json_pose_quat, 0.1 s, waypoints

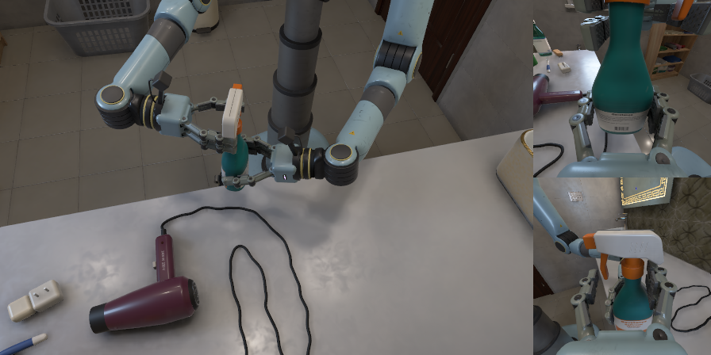R 483 109 240, -41 91 -6, 91 41 -4, 75. L 503 99 138, 38 -90 -19, -92 -39 1, 79. Camera 884 395 797, -49 -26 -83, -52 86 3
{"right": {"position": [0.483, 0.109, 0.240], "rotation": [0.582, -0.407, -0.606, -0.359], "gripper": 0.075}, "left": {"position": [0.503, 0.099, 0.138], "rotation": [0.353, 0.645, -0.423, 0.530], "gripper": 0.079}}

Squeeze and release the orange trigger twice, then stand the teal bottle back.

{"right": {"position": [0.482, 0.109, 0.240], "gripper": 0.057}, "left": {"position": [0.503, 0.099, 0.139], "gripper": 0.076}}
